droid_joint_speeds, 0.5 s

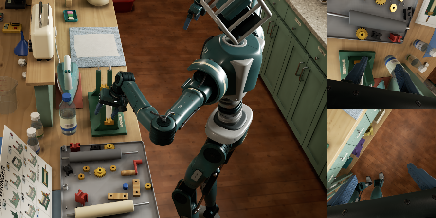R joints 133 75 -107 131 -78 93 -125, 356 -289 1193, 26 1 -96, 0 -100 -1, 110. L joints 99 94 -98 128 -108 79 -15, 380 413 1071, 35 13 -93, 72 60 36, 61. Torso joints 486. Base. Camera -415 1521 2286, 33 -68 -65, -86 -50 9

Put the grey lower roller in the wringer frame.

[0.00, 0.00, 0.00, 0.00, 0.00, 0.00, 0.00, 0.00, 0.06, 0.19, -0.27, -0.39, 0.37, -0.25, -2.06, 0.45, 0.001, 0.000, 0.000, 0.000]
